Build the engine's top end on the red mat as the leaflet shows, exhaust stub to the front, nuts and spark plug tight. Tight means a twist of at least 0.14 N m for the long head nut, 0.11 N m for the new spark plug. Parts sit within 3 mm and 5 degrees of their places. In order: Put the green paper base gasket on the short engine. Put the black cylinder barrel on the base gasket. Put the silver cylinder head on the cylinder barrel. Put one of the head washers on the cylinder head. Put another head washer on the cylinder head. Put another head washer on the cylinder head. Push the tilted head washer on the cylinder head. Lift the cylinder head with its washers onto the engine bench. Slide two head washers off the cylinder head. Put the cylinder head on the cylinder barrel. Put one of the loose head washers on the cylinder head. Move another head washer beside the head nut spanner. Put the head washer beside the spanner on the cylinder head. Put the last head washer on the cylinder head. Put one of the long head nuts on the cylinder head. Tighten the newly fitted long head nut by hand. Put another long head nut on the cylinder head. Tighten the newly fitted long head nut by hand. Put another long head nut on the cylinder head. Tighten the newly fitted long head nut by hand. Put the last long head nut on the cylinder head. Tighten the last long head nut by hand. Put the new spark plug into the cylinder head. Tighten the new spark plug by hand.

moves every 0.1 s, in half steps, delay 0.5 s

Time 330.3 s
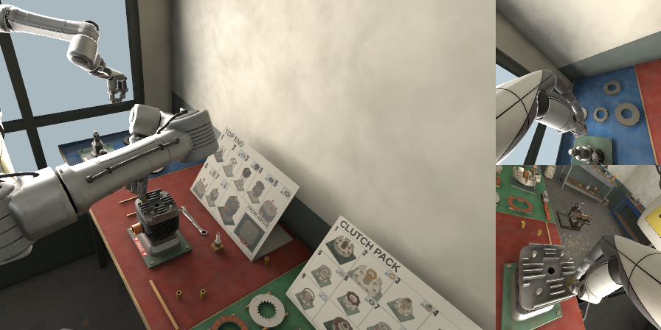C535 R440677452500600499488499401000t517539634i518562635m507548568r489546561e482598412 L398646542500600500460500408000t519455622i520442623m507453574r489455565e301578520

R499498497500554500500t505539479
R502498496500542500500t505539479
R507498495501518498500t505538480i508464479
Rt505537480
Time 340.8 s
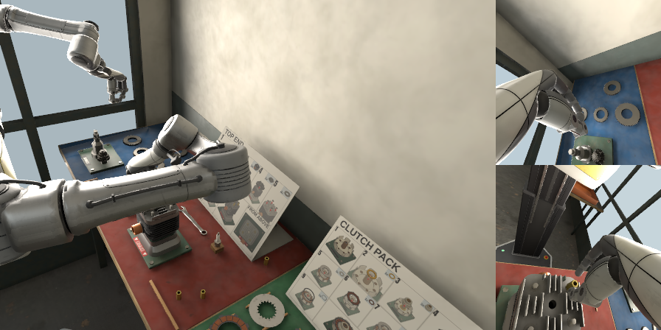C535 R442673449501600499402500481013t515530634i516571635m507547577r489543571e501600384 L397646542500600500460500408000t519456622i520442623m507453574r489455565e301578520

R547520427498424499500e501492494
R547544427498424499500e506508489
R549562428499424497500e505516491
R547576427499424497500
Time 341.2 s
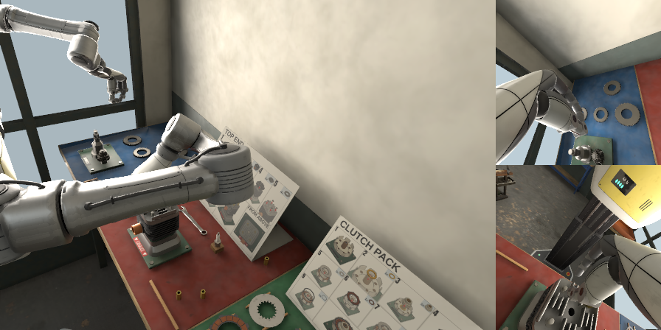C535 R453671433500600501428500430013t515530634i516571635m507547579r489543571e502596381 L398646542500600500460500408000t519456622i520442623m507453574r489455565e301579520

R547582427499424497500
R547582427499424497500
R544582428498424499500
R537576438498436499500
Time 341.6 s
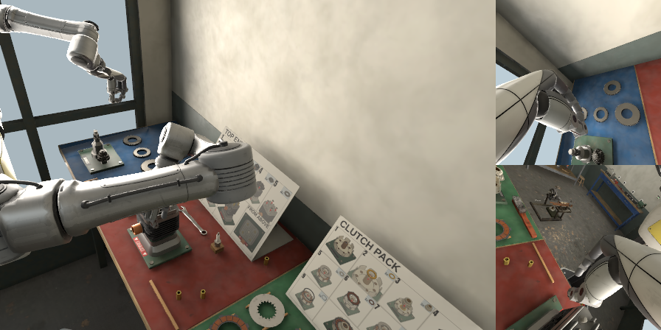C535 R462678420499600501474501403013t515530634i516571635m507547580r489543571e504596377 L397646542500600500460500408000t519456622i520442623m507453574r489455565e301578520

R530570450499450497500
R520554465499466497500
R511536479500480500500
R505520491500490500500
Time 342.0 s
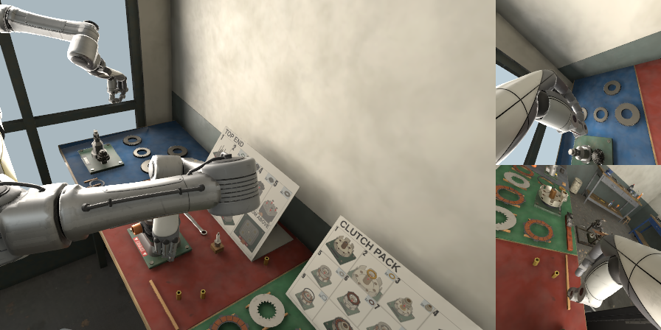C535 R471692407500600501521501402013t515530634i516571635m507547580r489543571e505600374 L398646542500600500460500408000t519456622i520442623m507453574r489455565e301579520

R501508494
hold
hold
R501500498501490498500
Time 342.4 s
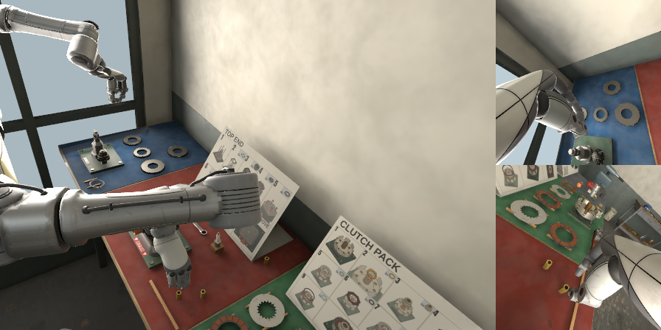C535 R478707397500600500556500417013t515530634i516571635m507547580r489543571e506605370 L398646542500600500460500408000t519456622i520442623m507453574r489455565e301579520

R499502497500476500500
R496506498500460500500e493490521
R494512499500450500500
R494520499500446500500
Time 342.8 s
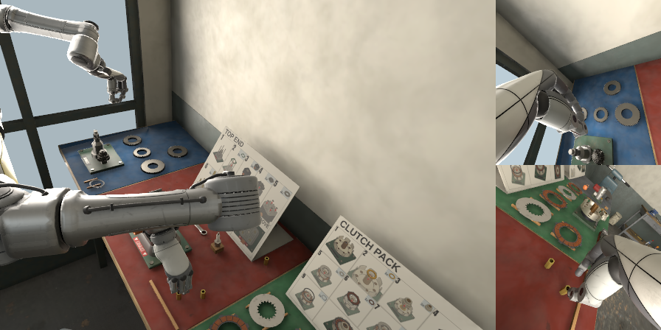C535 R478709396500600500559500420013t515530634i516571635m507547580r489543571e506606370 L397646542500600500460500408000t519456622i520442623m507453574r489455565e301579520

R496526498500450500500
R497528496503468499500
R497524496503488499500
R499518497500498500500
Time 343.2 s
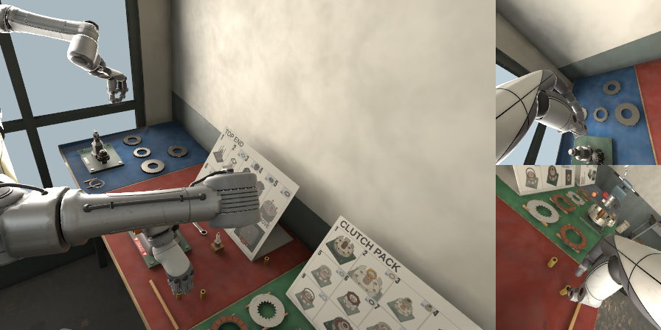C535 R478710396500600500575500433013t515530634i516571635m507547580r489543571e505605374 L398646542500600500460500408000t519456622i520442623m507453574r489455565e301578520

R499512497
R499506497
hold
hold
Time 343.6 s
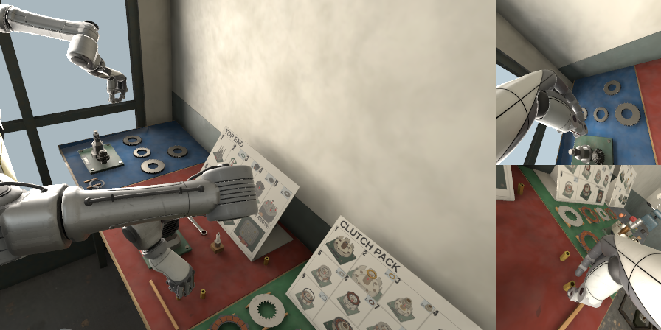C535 R477716396500600501591500458013t515530634i516571635m507547580r489543571e504608376 L397646542500600500460500408000t519456622i520442623m507453574r489455565e301578520

Lt500497500
Rt500502500
Rt501505500i500496500
Rt501505500 Li501503499
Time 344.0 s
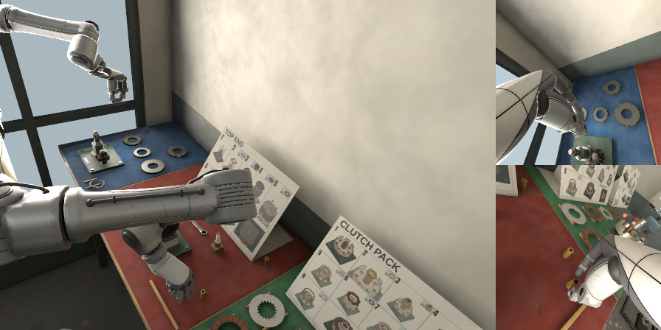C535 R477718396500600500591500458013t515530634i516571635m507547580r489543571e504609377 L398646542500600500460500408000t519456622i520442623m507453574r489455565e301578520

Rt501505500
Rt501504500i501496500
Rt501504500i501496500 Lt500498499
Rt501504500i501496500
Rt500502500i500496500
Rt500504499i500497499r500500499
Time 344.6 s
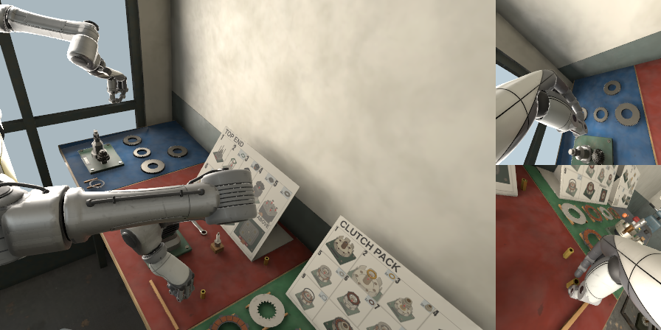C535 R477718396500600500591500458006t516535634i516568635m507547580r489543571e504609377 L398646542500600500460500408000t519455622i520442624m507453574r489455565e301578520

Rt501509497i501492497m500500497r500500497 Li500502499
Rt501513495i502489495
R499496497t501512496i502489496m500500496r500500497
R499492497t501512496i502488496m500500497r500500497
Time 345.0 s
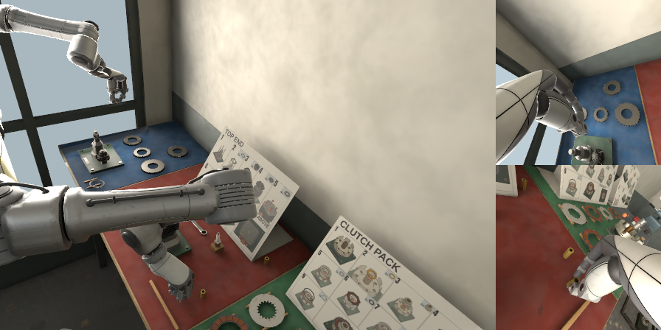C535 R477718396500600500591500458002t516538635i517565636m507547580r489543571e504609377 L398646542500600500460500408000t519455622i520442624m507453574r489455565e301578520

R499482497t501512496m500500497r500500497
R499476497t501512496m500500497r500500497
R499472497t501512496m500500497r500501497
R499474497t501512496m500500497r500501497
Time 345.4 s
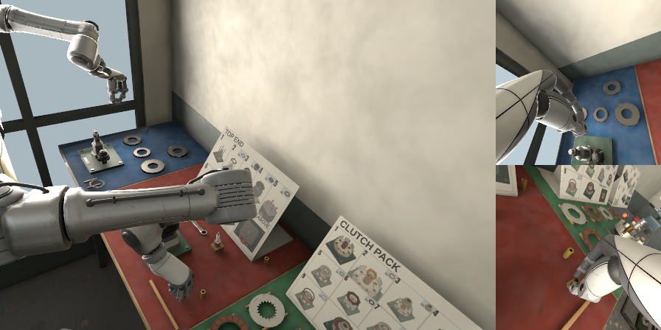C535 R477718396500600500591500458000t517539634i517564635m507547577r489543569e504609377 L398646542500600500460500408000t519455622i520442624m507453574r489455565e301578520

R499482497t501512496m500500497r500501497 Lt500499499
Rt501512496m500500497
Rt501512496m500501497r500501498
Rt501512496
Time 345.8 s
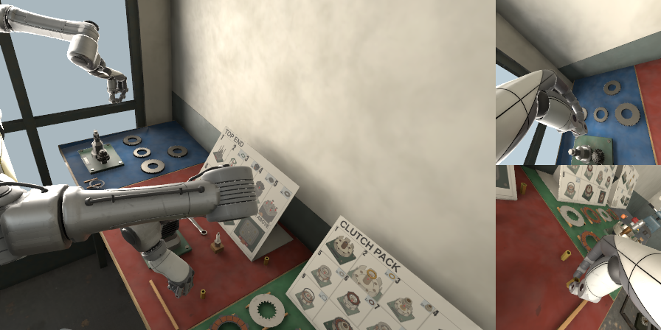C535 R477715396500600500591500458000t517539634i518563635m507547573r489544565e504606376 L398646542500600500460500408000t519455622i520442624m507453574r489455565e301578520

Rt501512496r500502499
Rt501512496
R498488504500494500500t501512496
R495470513500484500500t501512496 Lt500498500
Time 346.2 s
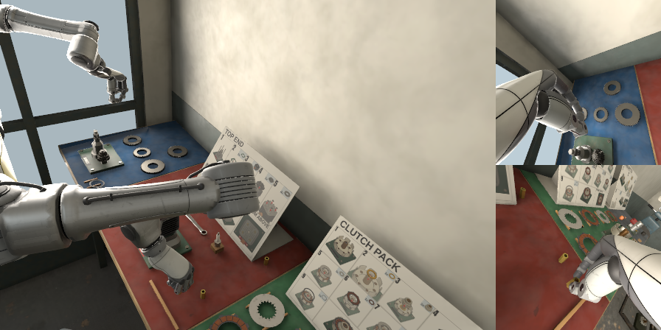C535 R477712396500600500591500458000t517539634i518563635m507548570r489545562e505604375 L397646542500600500460500408000t519456622i520442624m507453574r489455565e301578520

R491444531501470498500t501512496
R486422544501456498500t501512496
R483406554500446500500t501512496e479396514
R483402554500444500500t501512496e476388503
R482402556500444500500t501512496e473390491 Li500503499
R484404557500444500500t501512496e474396475
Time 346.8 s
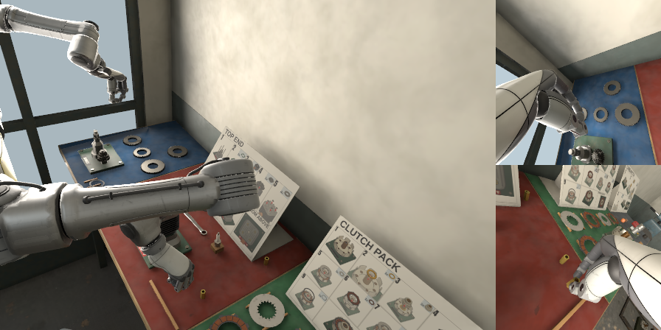C535 R477709398500600500593500462000t517539634i518563635m507548568r489547560e504601376 L398646542500600500460500408000t519456622i520442624m507453574r489455565e301578520

R485412560502442501500t501512496e472404467
R482426565501438503500t501512496
R480448569501434503500t501512496
R480470569502432501500t501512496
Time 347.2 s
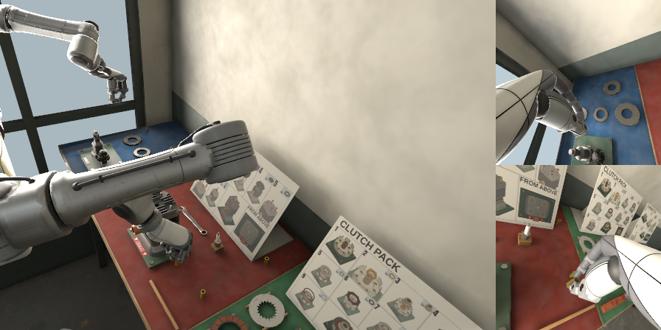C535 R473689410500600500600500502000t517539634i518563635m507548568r489547560e498576379 L397646542500600500460500408000t519455622i520442624m507453574r489455565e301578520

R480486569502430501500t501512496
R482492569502432501500t501512496e494488499
R482498565502436501500t501512496e494492508
R484508557502444501500t501512496e497500514
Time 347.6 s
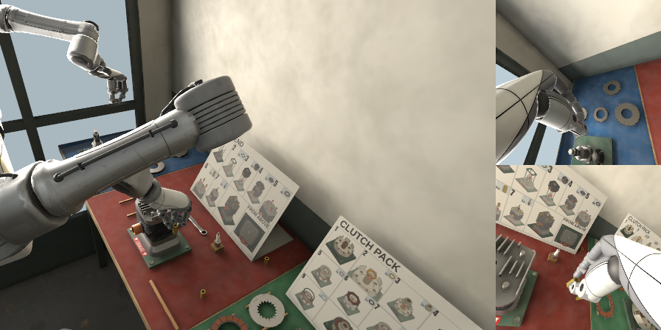C535 R470672424500600500590500544000t517539634i518563635m507548568r489547560e493560373 L397646542500600500460500408000t519456622i519443624m507453574r489455565e301578520

R488514541503458504500t501512496e499510515
R495516522503476504500t501512496
R499514506t501512496
Rt501512496
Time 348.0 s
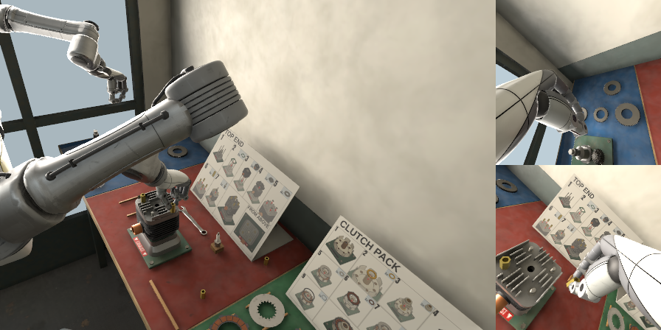C535 R466669439501600499558500581000t517539634i518563635m507548568r489547560e491556373 L398646542500600500460500408000t519456622i519443624m507453574r489455565e301578520

Rt501512496
Rt501512496
Rt501512496
R499500497t501512496
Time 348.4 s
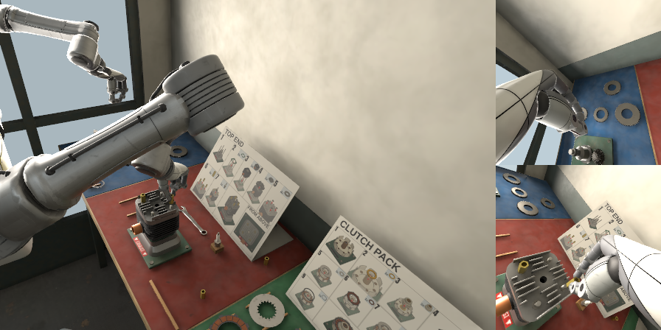C535 R463672446500600499535501594000t517539634i518563635m507548568r489547560e491558376 L397646542500600500460500408000t519456622i519443624m507453574r489455565e301578520

R499504497t501512496
R499506497t501512496
R499508497t501512496
R499510497501500498500t501512496
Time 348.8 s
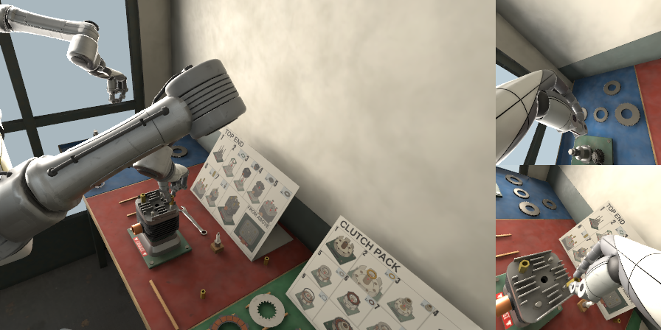C535 R463672446499600500536500593000t517539634i518563635m507548568r489547560e491558376 L398646542500600500460500408000t519456622i519443624m507453574r489455565e301578520

R500512496t501512496
R500510496t501512496
R500508496t501512496
R499504497t501512496
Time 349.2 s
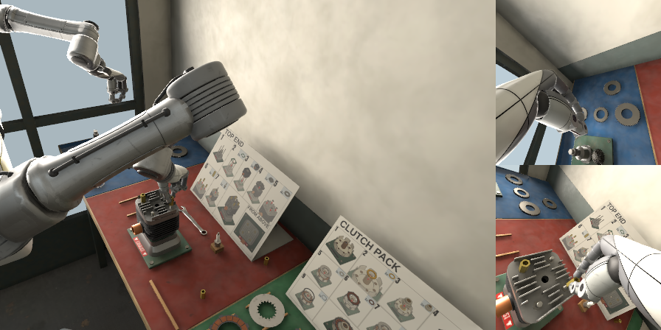C535 R463673447499600500536500593000t517539634i518563635m507548568r489547560e492559376 L398646542500600500460500408000t519456622i519443624m507453574r489455565e301578520

Rt501512496
Rt501512496
Rt501512496
Rt501512496
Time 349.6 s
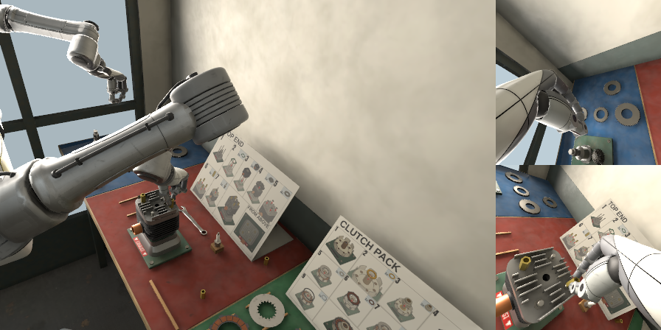C535 R463676446500600500536500593000t517539634i518563635m507548568r489547560e493562377 L398646542500600500460500408000t519456622i519443624m507453574r489455565e301578520

R501500498500508500500t501515495i502485495
R499500497500522500500t501516495
R499500497500550500500t501517494
R499500497500580500500t501517494e485524560
R499500497500602500500t501517494
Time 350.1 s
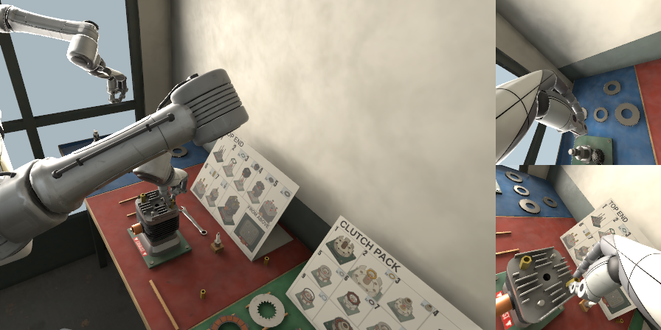C535 R463676446500600500536500593000t517539634i518563635m507548568r489547560e493562377 L397646542500600500460500408000t519456622i519443624m507453574r489455565e301578520

R498500499501610498500t501517494
R499502497499612497500t501517494e465534584
R499502497498610499500t501517494
R499500497498610499500t501518494
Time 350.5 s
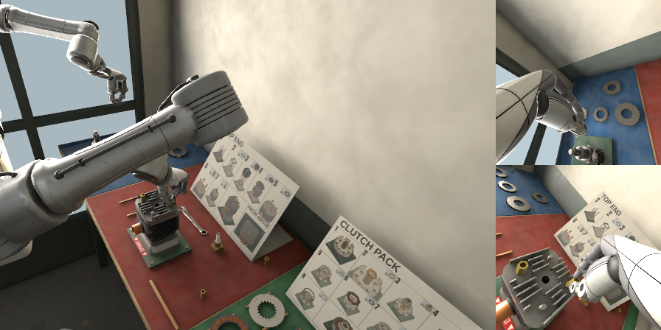C535 R463676446500600500551500586000t517539634i517563635m507548568r489547560e493564380 L397646542500600500460500408000t519456622i519443624m507453574r489455565e301578520

R499500497498610499500t501518494
R499500497498610499500t501518494 Li501502499
R499500497500612500500t501518494
R499500497500612500500t501518494e503548515 Lt500498499
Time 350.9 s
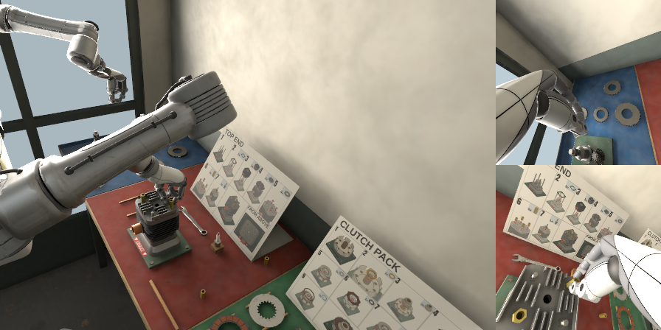C535 R463676446499600501596500527001t517538634i517562635m507548568r489547560e487570395 L397646542500600500460500408000t519456622i519443624m507453574r489455565e301578520

R499500497500610500500t501518494
R501500498500610500500t501517494
R501500498500612500500t501517494
R501500498502612501500t501517494
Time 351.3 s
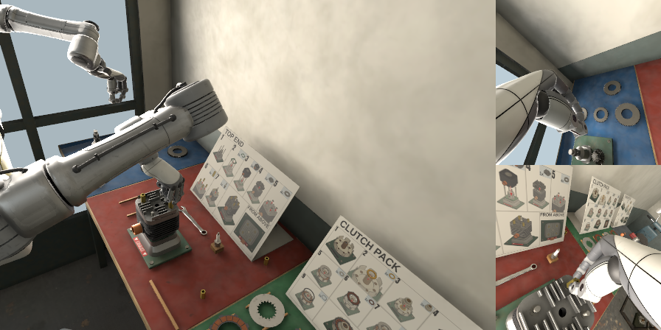C535 R463676446500600500587500451001t517538634i517562635m507548568r489547560e484579404 L398646542500600500460500408000t519456622i520443624m507453574r489455565e301578520

R501500498502610501500t501517494
R501500498502610501500t501517494e539528446
R501502498502610501500t501517494
R501500498502612501500t501517494
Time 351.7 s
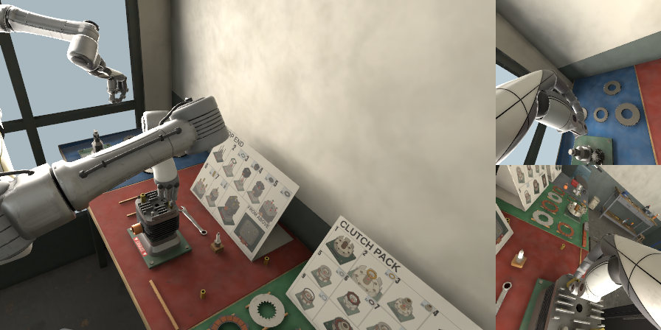C535 R463676446501600500517500401000t517539634i517563635m507548568r489547560e488590404 L398646542500600500460500408000t519455622i520442624m507453574r489455565e301578520

R501500498504612502500t501516494
R501500498504612502500t501517494
R501500498504612502500t501517494e535498408
R501500498502610501500t501516494
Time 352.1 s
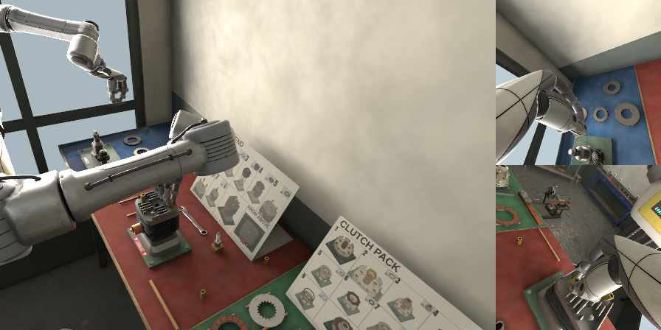C535 R463676446501600499450500413000t517539634i517563635m507548568r489547560e494595397 L398646542500600500460500408000t519455622i520442624m507453574r489455565e301578520

R501500498502610501500t501516494
R501500498504612500500t501516494
R501500498504612500500t501517494
R501500498504588500500t501517494
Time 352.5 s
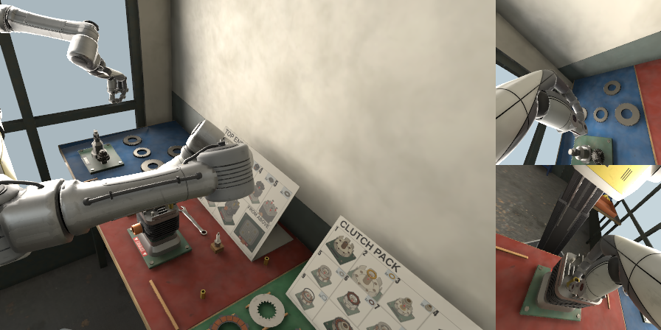C535 R463677446501600499403501475000t517539634i517563635m507548568r489547560e503597379 L398646542500600500460500408000t519455622i520442624m507453574r489455565e301579520

R501498498504544502500t501517494
R503500499502512501500t501517494
Rt501517494
Rt501517494
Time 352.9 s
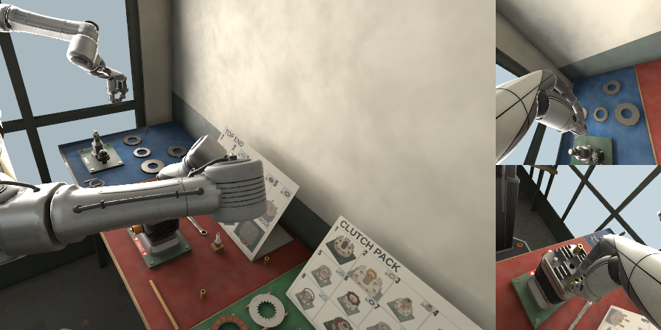C535 R463677446500600498414501551000t517539634i517563635m507548568r489547560e507591362 L397646542500600500460500408000t519455622i520442624m507453574r489455565e301578520

R499498497500500500500t501517494
Rt501517494
R501500498t501517494
Rt501517494
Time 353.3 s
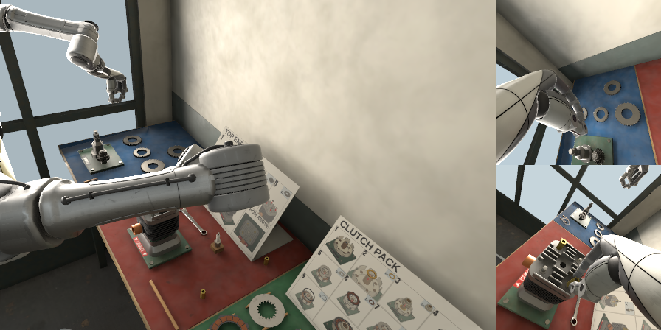C535 R463677446499600499441500581000t517539634i517563635m507548568r489547560e506583359 L397646542500600500460500408000t519455622i520442624m507453574r489455565e301578520

R499498497t501517494
R499498497500500500500t501517494
Rt501517494
Rt501517494
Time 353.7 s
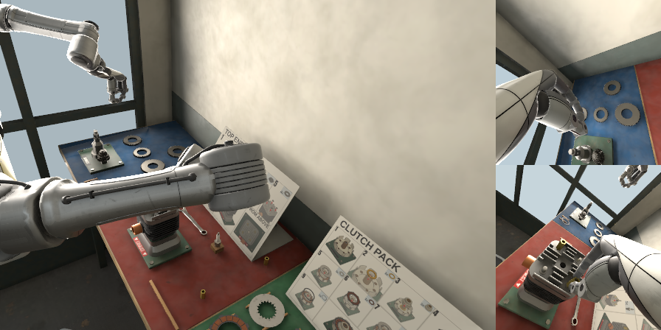C535 R463677446499600499442500581000t517539634i517563635m507548568r489547560e506582359 L398646542500600500460500408000t519455622i520442624m507453574r489455565e301578520

Rt501512496i502490496
R501500498501498498500t500504499i500497499
R500500500501490498500t500499500i500501500
R500500500503472499500
R500500500503448499500i500501500
R501500498500422500500t500500499i500501500
R499500497500402500500t500498500i500503500
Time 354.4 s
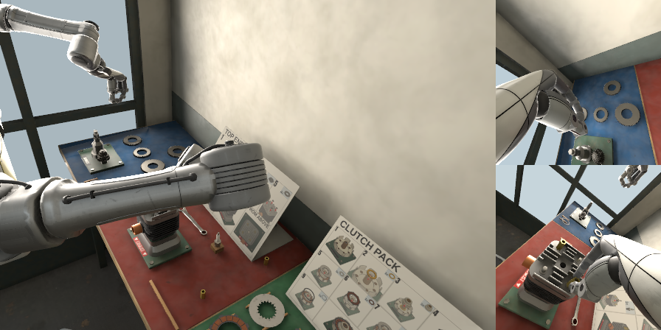C535 R463677446499600499441500581000t517539634i517563635m507548568r489547560e506582359 L398646542500600500460500408000t519455622i520442624m507453574r489455565e301578520

R496500498499392502500t500498500
R496498498498390499500i500501500
R496498498498390499500i499500500m500500501
R496498498498390499500t500499500m500501504r500498505
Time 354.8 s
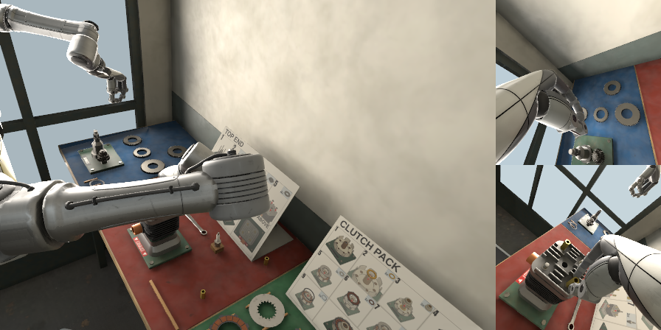C535 R463677447500600500422500563004t516536634i517565635m507548568r489547560e507592360 L398646542500600500460500408000t519455622i520442624m507453574r489455565e301578520

R497498496498390499500m500500505
R498498495498390499500t500499500m499499508r500499506e453488595
R498498495498390499500t500499500r500499506
R497498496497390496500m500499505
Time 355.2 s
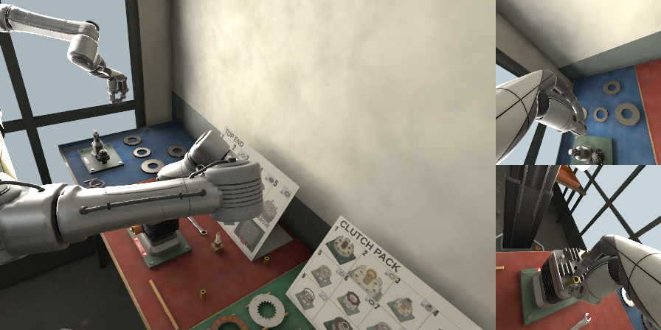C535 R463677447500600501400500492007t516535634i517567635m507548568r489547560e504599376 L398646542500600500460500408000t519455622i520442624m507453574r489455565e301578520

R497498496497390496500m500500503r500499503
R498496495499390497500r500499502
R498496495499390497500m500500502
R500498496499390497500e469458529
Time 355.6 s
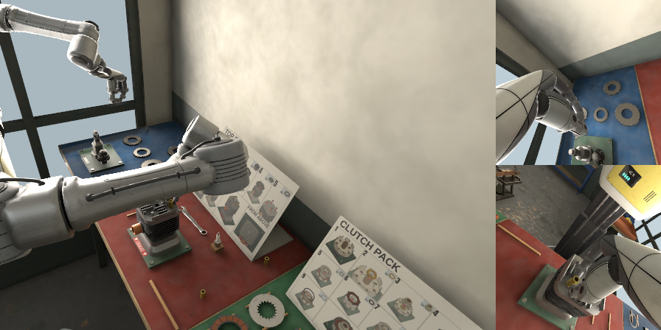C535 R463677447499600501435500424007t516534634i516568635m507548575r489545566e496597394 L398646542500600500460500408000t519455622i520442624m507453574r489455565e301578520

R500498496498392499500
R500498496498392499500
R500498496499390497500
R500496496501390498500e493450487
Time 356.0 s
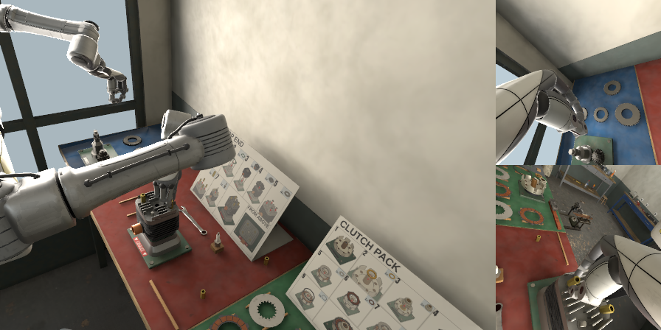C535 R463677447499600501507501400008t516533634i516568635m507547579r489543571e489591403 L397646542500600500460500408000t519455622i520442624m507453574r489455565e301578520

R500496496501390498500
R500496496500392500500
R500498496500392500500
R500498496500392500500
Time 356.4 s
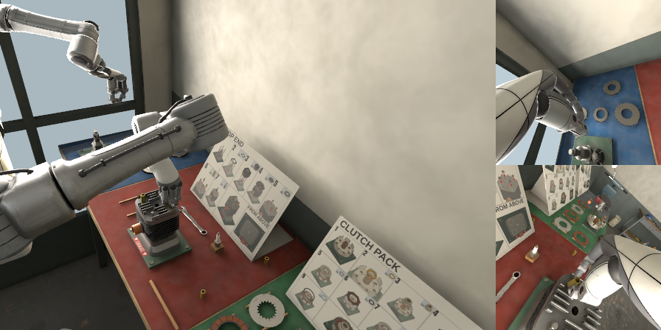C535 R463677447499600500575501434007t516533634i516567635m507547580r489543571e485582405 L397646542500600500460500408000t519455622i520442624m507453574r489455565e301578520

R500498496502392501500e531466428
R500498496502392501500
R500498496502392501500e531472415
R500496496502402501500
